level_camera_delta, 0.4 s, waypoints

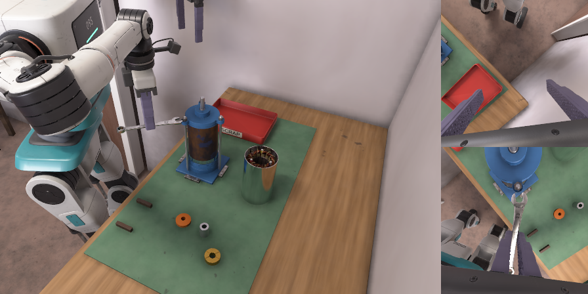R -177 510 686, 0 100 0, 31 0 -95, 12. L -99 435 1133, 0 100 0, -50 0 86, 128. Base. Camera 737, 2 65 76, 100 -2 0

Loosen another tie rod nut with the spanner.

R511500507500500500488 L500500500 B500500500
